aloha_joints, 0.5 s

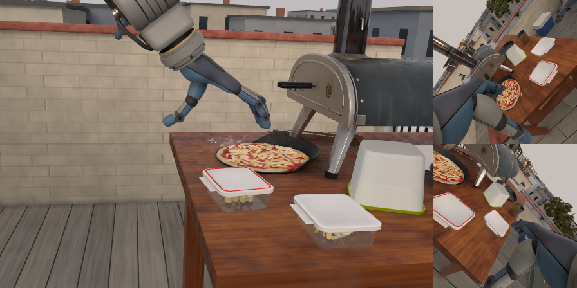R joints 30 24 46 124 87 -17 -85, 680 -51 193, 1 8 -100, 100 1 1, 81, tips 13 -31 89, 18 110 90, 4 111 91, -11 111 88. L joints 18 -3 -9 125 33 29 -53, 581 265 314, 0 0 -100, -100 0 0, 81, tips 13 10 103, 18 -89 104, 3 -89 105, -11 -90 102. Torso joints 636. Camera 559 -682 345, 19 95 -26, 98 -18 5
[0.320, -0.057, -0.153, 2.177, 0.585, 0.505, -0.918, 1.00, 0.013, 0.010, 0.103, 0.018, -0.089, 0.104, 0.003, -0.089, 0.105, -0.011, -0.090, 0.102, 0.521, 0.423, 0.798, 2.158, 1.513, -0.304, -1.479, 1.00, 0.013, -0.031, 0.089, 0.018, 0.110, 0.090, 0.004, 0.111, 0.091, -0.011, 0.111, 0.088, 0.636]

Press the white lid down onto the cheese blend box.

done
